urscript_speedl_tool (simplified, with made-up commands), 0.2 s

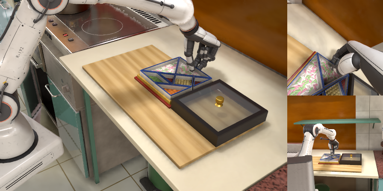R 202 649 1076, -4 100 -3, 81 5 59, 3, tips 21 55 176, 32 80 177, 8 79 177, -14 60 79, -31 60 72. Base. Camera 709, 0 59 81, 100 -1 0

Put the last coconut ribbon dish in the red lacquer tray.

speedl(in_tool([0.000, 0.000, -0.029, 0.00, 0.00, 0.00]), a=5)
rq_move(237)
set_thumb([0.000, -0.015, -0.001])
set_index([-0.001, 0.006, 0.000])
set_middle([0.000, 0.006, 0.000])
set_ring([0.000, -0.003, 0.006])
set_little([-0.001, -0.002, 0.005])
set_base([0.000, 0.000, 0.00])
